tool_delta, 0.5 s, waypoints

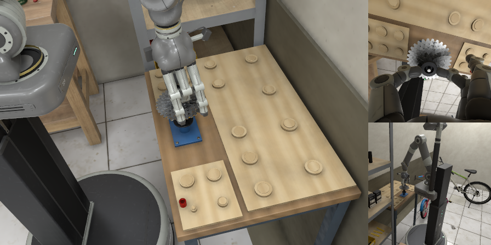R -81 605 686, 0 100 0, 37 0 -93, 31, tips 0 -30 158, 30 95 176, 0 25 160, -30 96 176. Base. Camera 1567, -8 73 68, 99 11 0

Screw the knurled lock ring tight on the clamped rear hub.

R498500501499500630486t500506497i500500500m500491496r500500500 B500500500
